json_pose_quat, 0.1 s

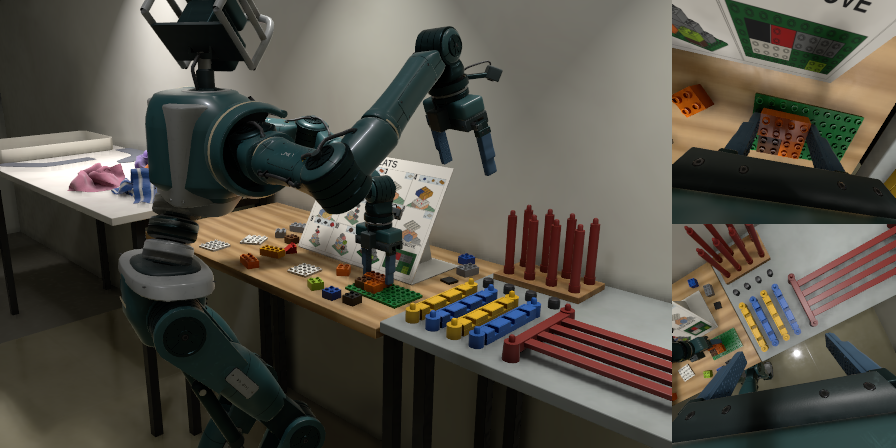R 347 -470 365, 34 0 -94, 0 -100 0, 110. L 384 -122 32, 0 0 -100, 24 -97 0, 62. Base. Camera -401 -1376 584, 45 85 -28, 88 -47 -1
{"right": {"position": [0.347, -0.470, 0.365], "rotation": [0.001, 0.985, 0.000, 0.170], "gripper": 0.110}, "left": {"position": [0.384, -0.122, 0.032], "rotation": [0.000, -0.993, -0.121, -0.001], "gripper": 0.062}, "base": [0.000, 0.000, 0.000]}

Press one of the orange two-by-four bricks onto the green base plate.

{"right": {"position": [0.348, -0.470, 0.365]}, "left": {"position": [0.384, -0.122, 0.030], "rotation": [-0.002, -0.993, -0.121, 0.000], "gripper": 0.053}}
